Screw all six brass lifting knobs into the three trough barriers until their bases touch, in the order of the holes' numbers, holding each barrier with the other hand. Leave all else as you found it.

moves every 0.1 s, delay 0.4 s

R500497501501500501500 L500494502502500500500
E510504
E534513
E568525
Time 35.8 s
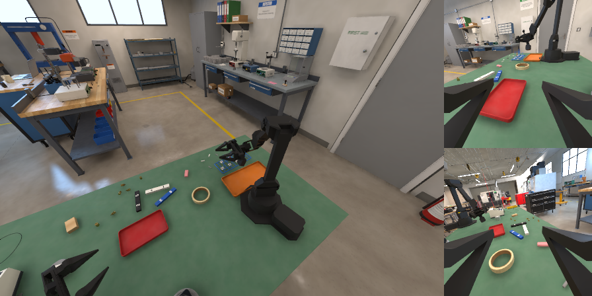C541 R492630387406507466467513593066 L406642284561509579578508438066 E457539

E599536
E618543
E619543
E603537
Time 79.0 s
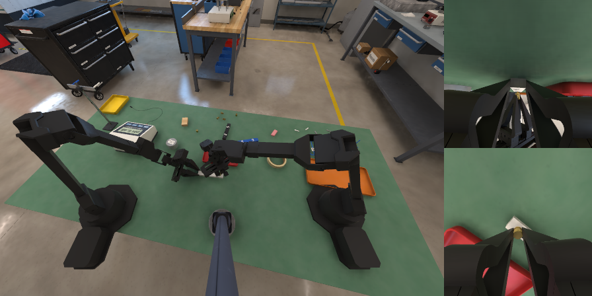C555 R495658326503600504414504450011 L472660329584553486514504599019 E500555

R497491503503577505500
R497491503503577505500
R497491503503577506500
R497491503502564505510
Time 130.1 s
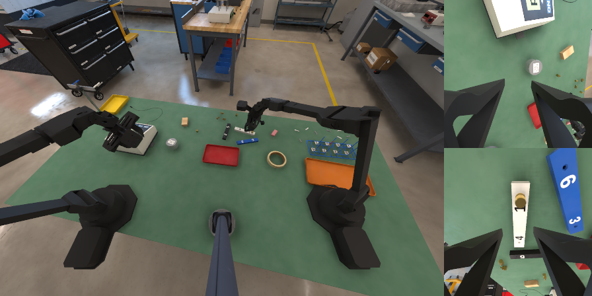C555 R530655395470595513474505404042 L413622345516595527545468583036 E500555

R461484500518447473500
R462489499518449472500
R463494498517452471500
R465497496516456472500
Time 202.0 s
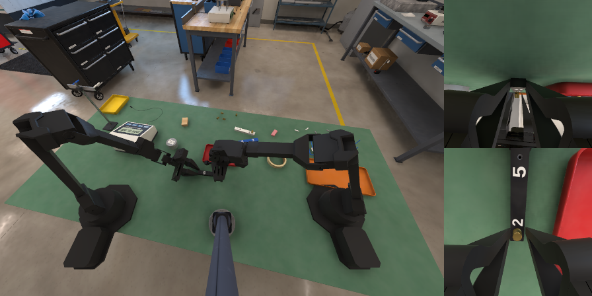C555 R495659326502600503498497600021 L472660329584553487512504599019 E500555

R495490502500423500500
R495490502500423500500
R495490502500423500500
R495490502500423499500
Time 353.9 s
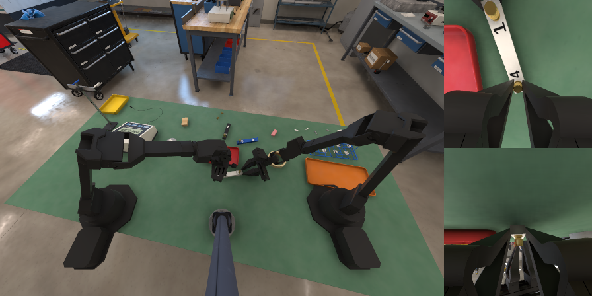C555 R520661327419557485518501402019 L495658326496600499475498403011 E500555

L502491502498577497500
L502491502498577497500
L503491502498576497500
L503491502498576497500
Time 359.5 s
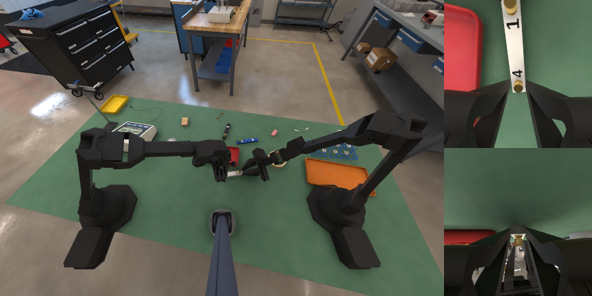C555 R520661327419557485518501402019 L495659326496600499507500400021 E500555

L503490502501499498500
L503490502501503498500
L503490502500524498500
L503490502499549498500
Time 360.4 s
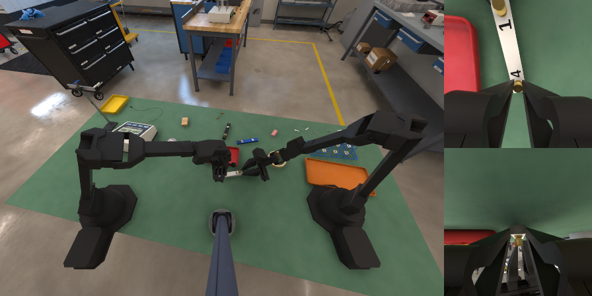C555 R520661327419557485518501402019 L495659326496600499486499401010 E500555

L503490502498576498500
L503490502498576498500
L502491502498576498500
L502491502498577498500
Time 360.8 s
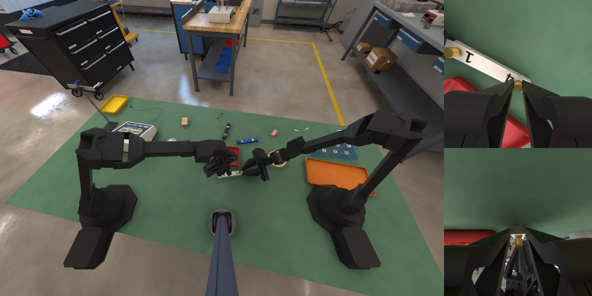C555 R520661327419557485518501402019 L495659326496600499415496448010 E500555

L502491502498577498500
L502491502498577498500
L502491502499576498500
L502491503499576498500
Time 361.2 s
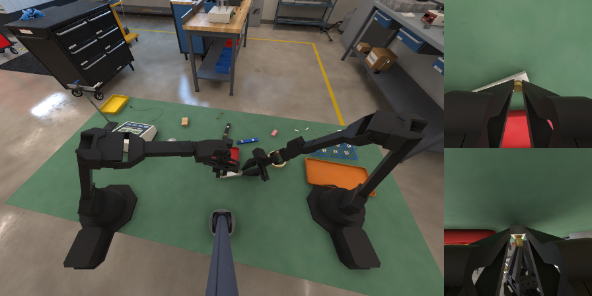C555 R520661327419557485518501402019 L495659326496600499406497534010 E500555

L502491503499576498500
L502490503499576498500
L502490503499577498500
L502490503499577498500
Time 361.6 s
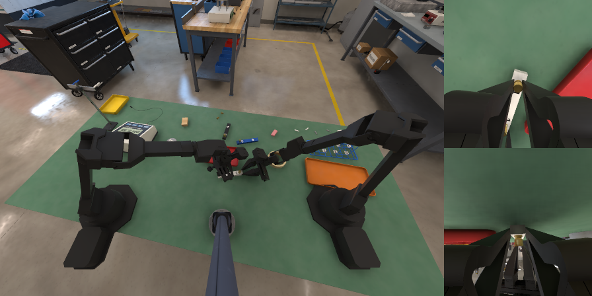C555 R520661327419557485518501402019 L495659326496600499468500595010 E500555

L502491503499577498500
L502491503499577498500
L502491503499577498500
L502491503499577498500
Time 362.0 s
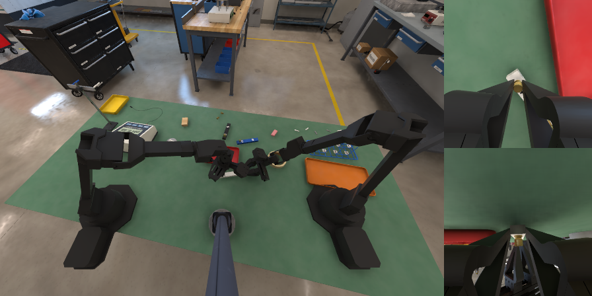C555 R520661327419557485518501402019 L495659326496600499553503585010 E500555

L503491502499576498500
L502491502499576498500
L502491502499572498510
L502491502500552498500
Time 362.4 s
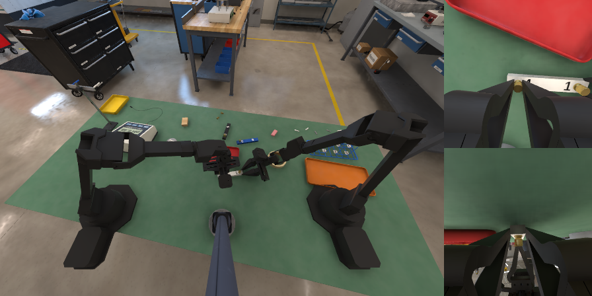C555 R520661327419557485518501402019 L495659326496600499599504511010 E500555

L503491502500529498500
hold
L503491502501499498500
L503491502501476498500
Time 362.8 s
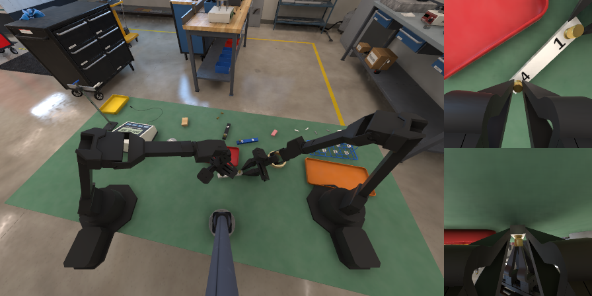C555 R520661327419557485518501402019 L495659326496600499572502430014 E500555

L503491502502451498500
L503491502503433498500
L503491502503425498500
L503491502503424498500
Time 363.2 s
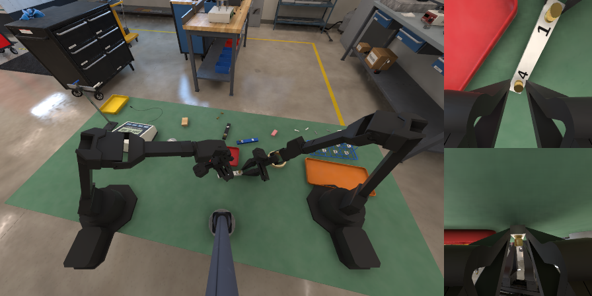C555 R520661327419557485518501402019 L495659326496600499553502415020 E500555

L503491502503423498500
L504490502503423498500
L504490502503423498500
L503490502503423498500
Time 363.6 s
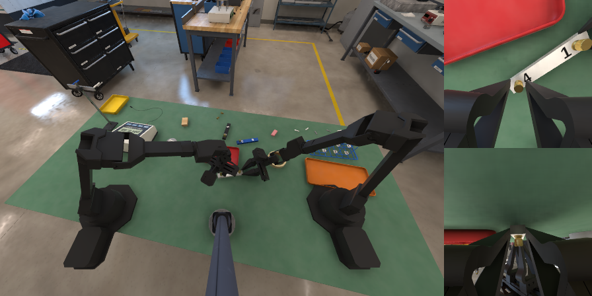C555 R520661327419557485518501402019 L495659326496600499593504464020 E500555

L504490502503423498500
L504491502503422498500
L504491502503423498500
L504490502503423498500
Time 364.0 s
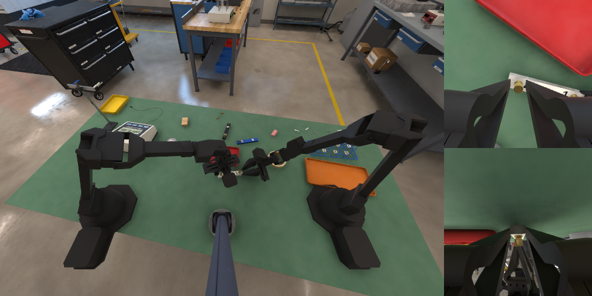C555 R520661327419557485518501402019 L495659326496600499586504550020 E500555

L504490502503423498500
L504490502503423498500
L504490503503423498500
L504490503503422498500
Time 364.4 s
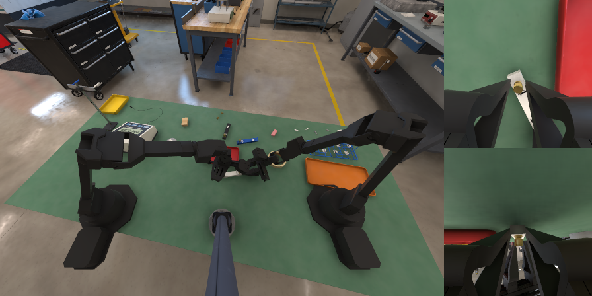C555 R520661327419557485518501402019 L495659326496600499514501599020 E500555

L504490503503423498500
L504490503503422497500
L504490503503423497500
L504490503503422498500
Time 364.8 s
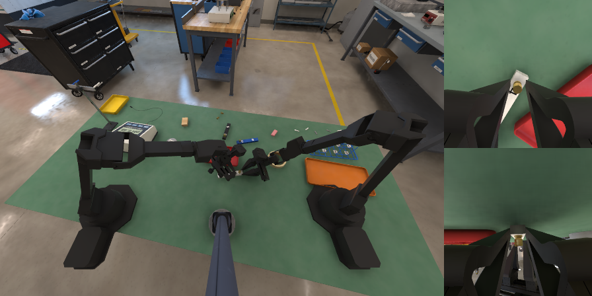C555 R520661327419557485518501402019 L494659326495600499432498573020 E500555

L503490503503423498500
L503490503503422498500
L503490503503423498500
L503490503503423498500
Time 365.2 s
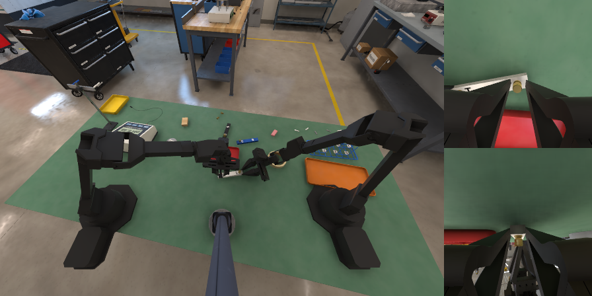C555 R520661327419557485518501402019 L495659326496600499400496492020 E500555

L503491503503427498500
L503491503503447498500
L503491503502471498500
hold
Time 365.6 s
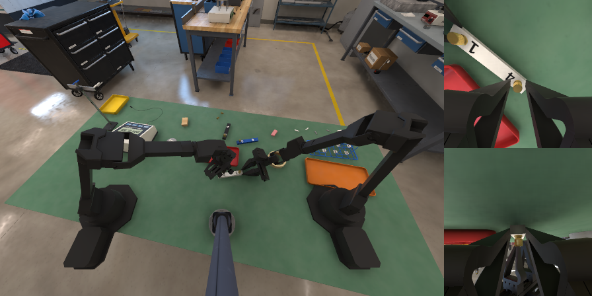C555 R520661327419557485518501402019 L495659326496600499444497417020 E500555

hold
L503491502501499498479
hold
hold
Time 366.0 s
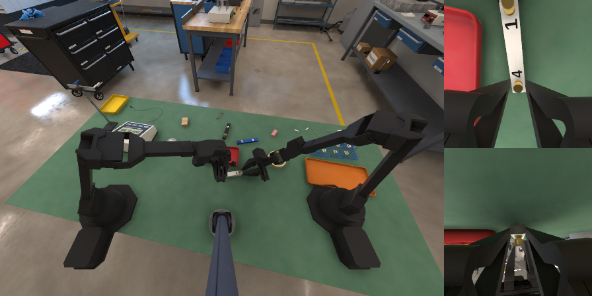C555 R520661327419557485518501402019 L495659326496600499507499400020 E500555

hold
L503491502501504498500
L503491502500524498500
L503491502499549497500
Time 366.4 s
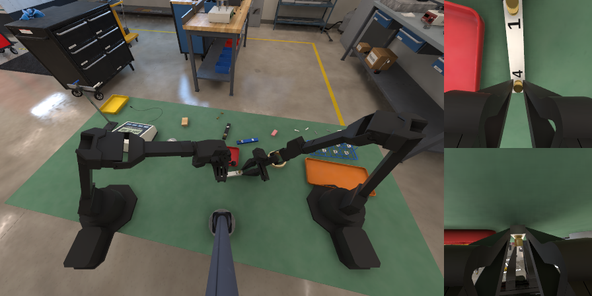C555 R520661327419557485518501402019 L495659326496600499509500400011 E500555

L503491502499567497500
L503491502499574497500
L502491502499576497500
L502491502498576497500
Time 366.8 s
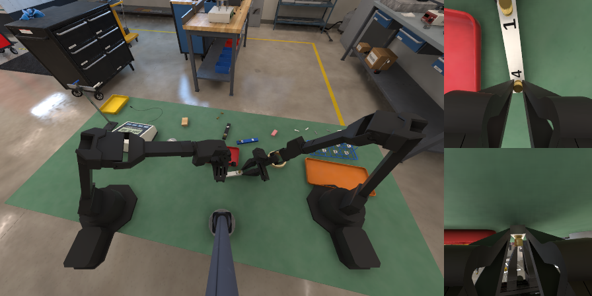C555 R520661327419557485518501402019 L495659326496600499495499400011 E500555

L502490502498577498500
L502490502498577498500
L502490502498576498500
L502490502498576498500
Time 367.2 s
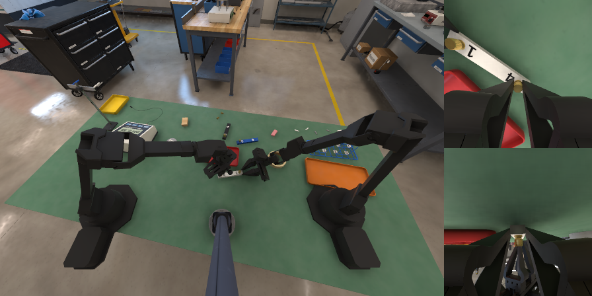C555 R520661327419557485518501402019 L495659326496600499422497438011 E500555

L502491502498576498500
L502491502498577498500
L502491502499577498500
L502491502499577498500
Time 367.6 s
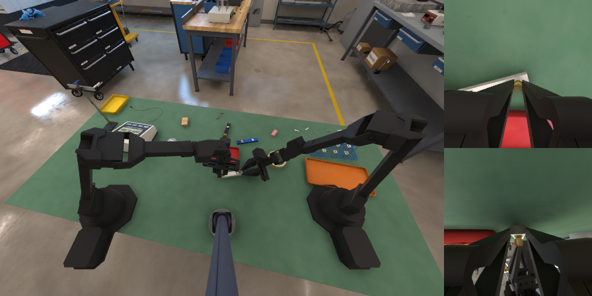C555 R520661327419557485518501402019 L495659326496600499403497523011 E500555

L502491502499577498500
L502491502499577498500
L502491502499577498500
L502491502499577498500
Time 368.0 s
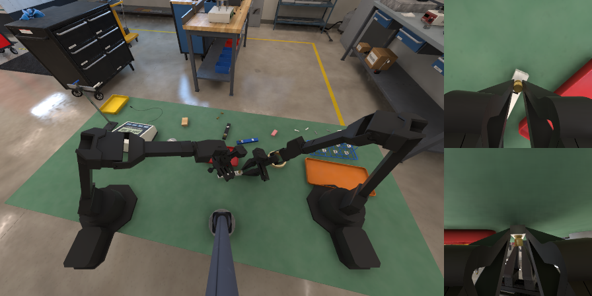C555 R520661327419557485518501402019 L495659326497600499457499590011 E500555

L502491502499576498500
L502491502499577498500
L502490502499577498500
L502490502499577498500
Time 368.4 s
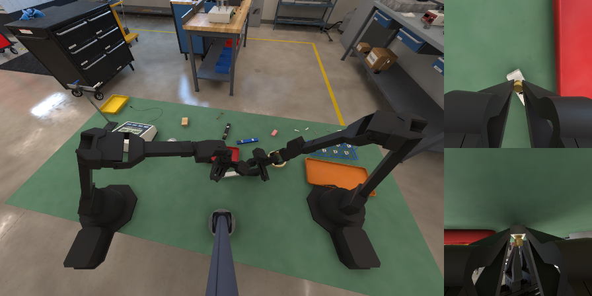C555 R520661327419557485518501402019 L495659326496600499544502590011 E500555

L502490502499577498500
L502490502499577498500
L502491502499577498500
L502491502499573498510
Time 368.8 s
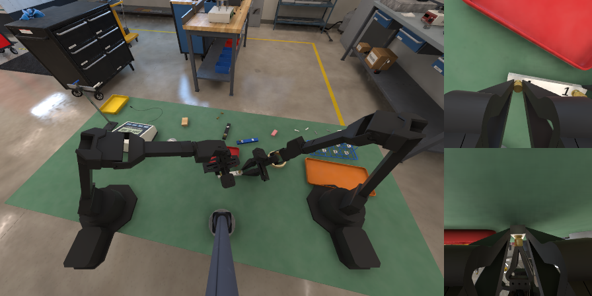C555 R520661327419557485518501402019 L495659326496600499597504522011 E500555

L503491502499552498500
L503491502500528498500
hold
L503491502501499498500
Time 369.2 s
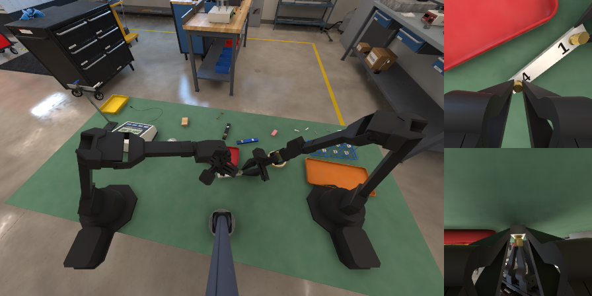C555 R520661327419557485518501402019 L495659326496600499578503438012 E500555

L503490502502476498500
L503490502502451498500
L503491502503433498500
L504491502503426498500
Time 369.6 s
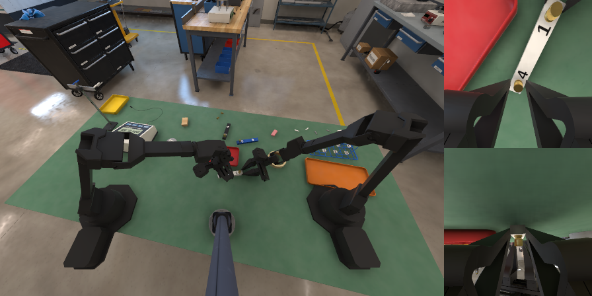C555 R520661327419557485518501402019 L495659326496600499552502415021 E500555

L504491502503424498500
L504490502503423498500
L504490502503423498500
L504490502503423498500
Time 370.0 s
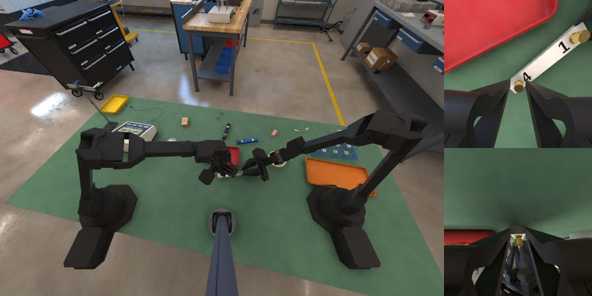C555 R520661327419557485518501402019 L495659326496600499589503454021 E500555

L504490502503423498500
L505490502503423498500
L505490502503423498500
L505490502503423498500
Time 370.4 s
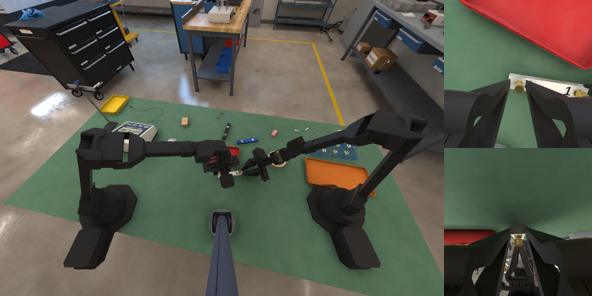C555 R520661327419557485518501402019 L494659326496600499591504541021 E500555

L505490503503422498500
L505491503503422497500
L506491503504423497500
L505491503504423498500
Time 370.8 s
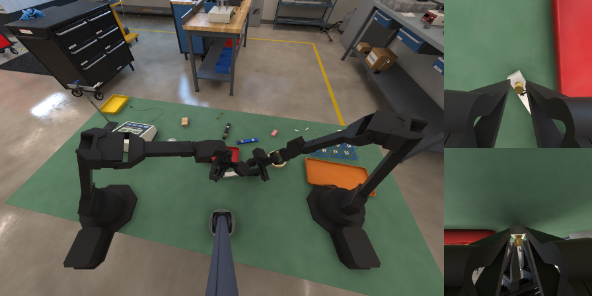C555 R520661327419557485518501402019 L494659326495600499526502597021 E500555

L504491502503423498500
L504491502503423498500
L504491502503423498500
L504490503503424498500
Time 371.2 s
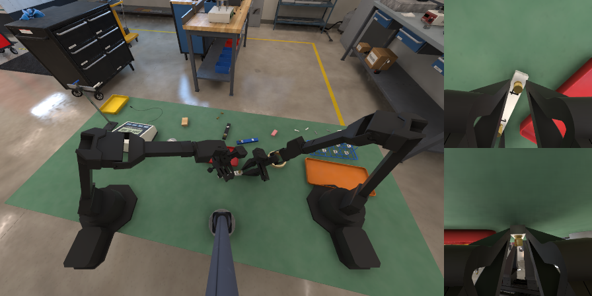C555 R520661327419557485518501402019 L495659326496600499440498580021 E500555

L504490503503423498500
L504490503503423498500
L504490503503422498500
L504490503503422498500
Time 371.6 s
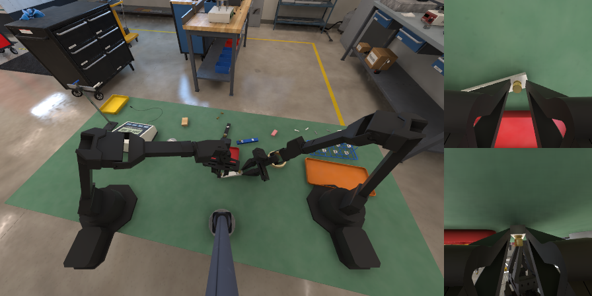C555 R520661327419557485518501402019 L495659326496600499400496503021 E500555

L504490503503422498500
L504490503503427498500
L504490503503448498500
L504490503502472497500
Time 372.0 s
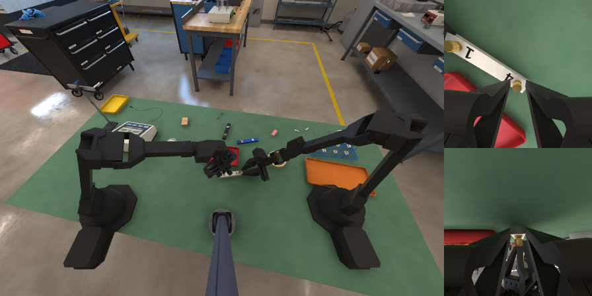C555 R520661327419557485518501402019 L495659326496600499435496424021 E500555

hold
hold
L503490503501498498479
hold
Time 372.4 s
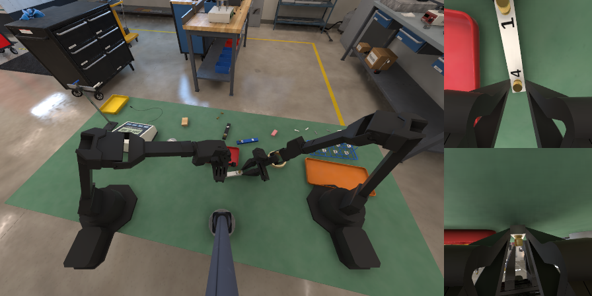C555 R520661327419557485518501402019 L495659326496600499504499400021 E500555

hold
hold
L504490503501504497500
L504490503500524497500
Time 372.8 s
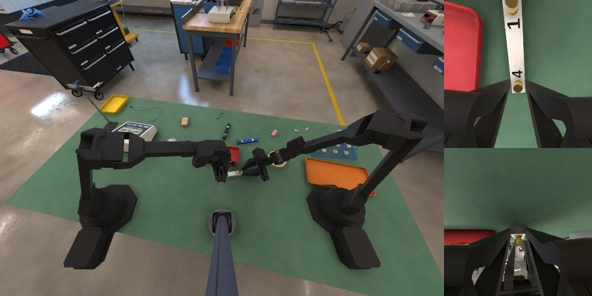C555 R520661327419557485518501402019 L495659326496600499508500400016 E500555

L504491502499549497500
L504491502499567497500
L503491502499574497500
L503491502498576497500
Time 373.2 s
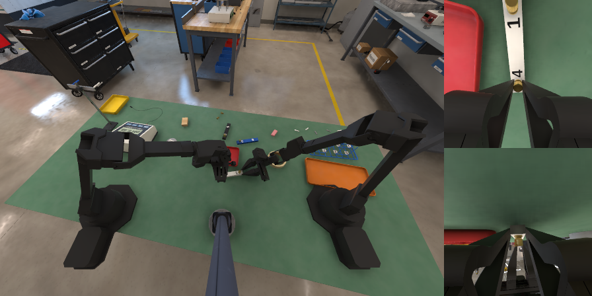C555 R520661327419557485518501402019 L495659326496600499506499400010 E500555

L503491501498576497500
L503491501498577497500
L503491501498577498500
L503491501498576498500
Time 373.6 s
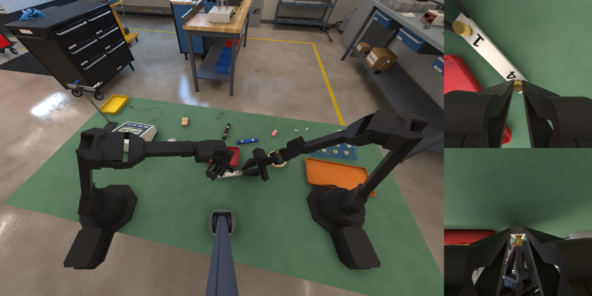C555 R520661327419557485518501402019 L495659326496600499437497422010 E500555

L503491501498576498500
L503491501498577498500
L502491502498577498500
L502491502499577498500
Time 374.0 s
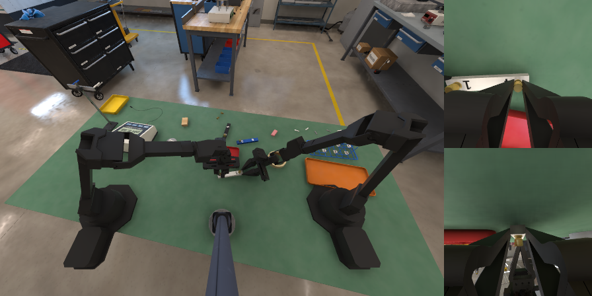C555 R520661327419557485518501402019 L495659326496600499400496501011 E500555

L502491502499577498500
L502491502499577498500
L502491503499577498500
L502491503499576498500
